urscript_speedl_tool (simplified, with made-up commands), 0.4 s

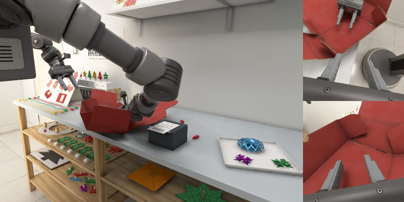R -220 289 944, -75 28 60, 63 0 78, 46. L -408 160 1002, 56 75 -35, -56 3 -83, 50. Base. Camera 1149, 0 22 97, 100 -1 0

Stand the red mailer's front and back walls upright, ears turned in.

right: speedl(in_tool([0.000, 0.000, 0.000, 0.00, 0.00, 0.00]), a=5)
right: rq_move(148)
left: speedl(in_tool([0.055, 0.031, 0.032, -0.18, -0.02, 0.70]), a=5)
left: rq_move(138)
set_base([0.000, 0.000, 0.000])
